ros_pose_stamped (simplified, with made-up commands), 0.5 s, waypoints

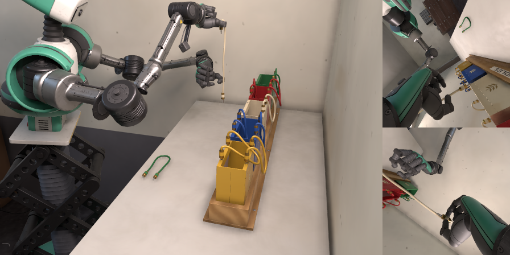R 612 -45 442, 96 23 -18, -26 95 -14, 0, tips 18 36 106, 19 56 108, 7 45 63, -10 43 56, -22 42 51. L 602 -20 230, 55 -83 -10, 83 56 0, 10, tips 18 -29 107, 18 -65 107, 7 -43 74, -10 -40 66, -22 -39 59. Base. Camera 344 -1263 641, 11 90 -42, 99 -13 -1
right_pose: {position: {x: 0.6120, y: -0.0448, z: 0.4422}, orientation: {x: -0.147, y: 0.755, z: 0.029, w: 0.639}}
right_gripper: {position: 0.0003}
right_thumb: {thumb_x: 0.0183, thumb_y: 0.0356, thumb_z: 0.1056}
right_index: {index_x: 0.0186, index_y: 0.0562, index_z: 0.1075}
right_middle: {middle_x: 0.0068, middle_y: 0.0455, middle_z: 0.0625}
right_ring: {ring_x: -0.0098, ring_y: 0.0427, ring_z: 0.0559}
right_little: {little_x: -0.0218, little_y: 0.0420, little_z: 0.0512}
left_pose: {position: {x: 0.6016, y: -0.0200, z: 0.2303}, orientation: {x: 0.350, y: 0.653, z: -0.315, w: 0.594}}
left_gripper: {position: 0.0103}
left_thumb: {thumb_x: 0.0180, thumb_y: -0.0289, thumb_z: 0.1066}
left_index: {index_x: 0.0177, index_y: -0.0653, index_z: 0.1073}
left_middle: {middle_x: 0.0065, middle_y: -0.0431, middle_z: 0.0736}
left_ring: {ring_x: -0.0099, ring_y: -0.0403, ring_z: 0.0663}
left_little: {little_x: -0.0215, little_y: -0.0388, little_z: 0.0592}
base: {forward: 0.0000, left: 0.0000, turn_left: 0.000}

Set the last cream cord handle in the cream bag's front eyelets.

right_pose: {position: {x: 0.6124, y: -0.0451, z: 0.4419}, orientation: {x: -0.147, y: 0.755, z: 0.029, w: 0.638}}
right_gripper: {position: 0.0008}
right_thumb: {thumb_x: 0.0204, thumb_y: 0.0486, thumb_z: 0.0994}
right_index: {index_x: 0.0215, index_y: 0.0440, index_z: 0.1001}
right_middle: {middle_x: 0.0068, middle_y: 0.0455, middle_z: 0.0624}
right_ring: {ring_x: -0.0099, ring_y: 0.0427, ring_z: 0.0556}
right_little: {little_x: -0.0213, little_y: 0.0417, little_z: 0.0512}
left_pose: {position: {x: 0.6201, y: -0.0490, z: 0.1927}, orientation: {x: 0.352, y: 0.627, z: -0.314, w: 0.620}}
left_gripper: {position: 0.0101}
left_thumb: {thumb_x: 0.0180, thumb_y: -0.0290, thumb_z: 0.1065}
left_middle: {middle_x: 0.0065, middle_y: -0.0432, middle_z: 0.0732}
left_ring: {ring_x: -0.0100, ring_y: -0.0401, ring_z: 0.0660}
left_little: {little_x: -0.0206, little_y: -0.0388, little_z: 0.0585}
base: {forward: 0.0001, left: 0.0000, turn_left: 0.000}
